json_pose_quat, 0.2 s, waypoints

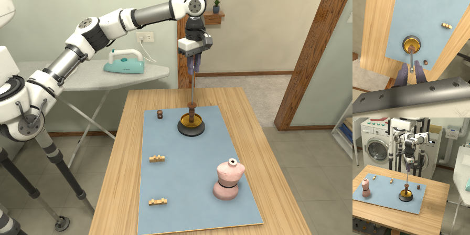R 738 299 306, 0 0 -100, -75 -66 0, 19. Base. Camera 728 -407 680, -6 75 -65, 100 7 -2
{"arm": {"position": [0.738, 0.299, 0.306], "rotation": [0.003, -0.911, 0.413, 0.000], "gripper": 0.019}, "base": [0.000, 0.000, 0.000]}

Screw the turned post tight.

{"arm": {"position": [0.738, 0.299, 0.307], "rotation": [0.005, -0.989, 0.150, -0.002]}, "base": [-0.001, 0.000, 0.000]}
